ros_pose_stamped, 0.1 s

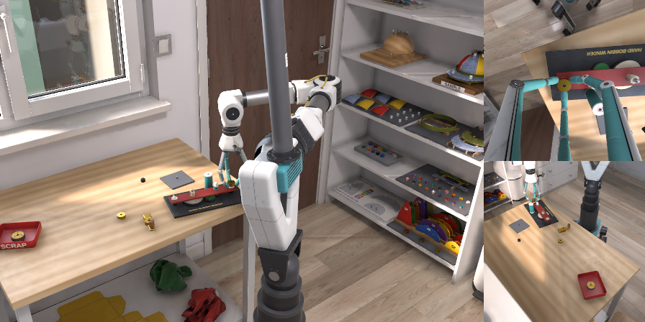R 334 -361 836, 0 0 -100, 97 23 0, 27, tips 0 -20 199, 17 9 200, -17 10 200. Base. Camera -378 1152 1854, 35 -80 -49, -91 -41 1
pose: {position: {x: 0.3341, y: -0.3605, z: 0.8360}, orientation: {x: 0.621, y: 0.783, z: -0.001, w: 0.001}}
gripper: {position: 0.0269}
thumb: {thumb_x: 0.0000, thumb_y: -0.0205, thumb_z: 0.1995}
index: {index_x: 0.0168, index_y: 0.0093, index_z: 0.2002}
middle: {middle_x: -0.0173, middle_y: 0.0096, middle_z: 0.1996}
base: {forward: 0.0000, left: 0.0000, turn_left: 0.000}

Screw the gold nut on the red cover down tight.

pose: {position: {x: 0.3344, y: -0.3608, z: 0.8357}, orientation: {x: 0.652, y: 0.758, z: -0.001, w: 0.001}}
gripper: {position: 0.0111}
thumb: {thumb_x: 0.0000, thumb_y: -0.0195, thumb_z: 0.1995}
index: {index_x: 0.0148, index_y: 0.0083, index_z: 0.1992}
middle: {middle_x: -0.0162, middle_y: 0.0096, middle_z: 0.1997}
base: {forward: 0.0000, left: -0.0002, turn_left: 0.000}
